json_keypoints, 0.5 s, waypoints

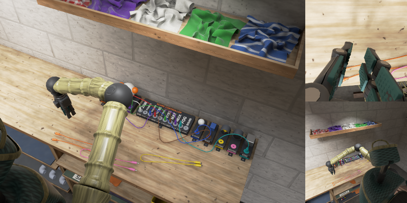R 708 252 985, 5 -9 -100, -44 -90 6, 24. Camera -117 -545 2249, 63 22 -75, 33 -95 0
{"arm": {"points": [701.7, 262.6, 1104.3, 717.5, 272.2, 983.6, 697.9, 232.3, 986.1]}}

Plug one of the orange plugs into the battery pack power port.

{"arm": {"points": [673.2, 328.1, 1081.2, 672.8, 322.2, 959.3, 635.9, 299.2, 968.6]}}
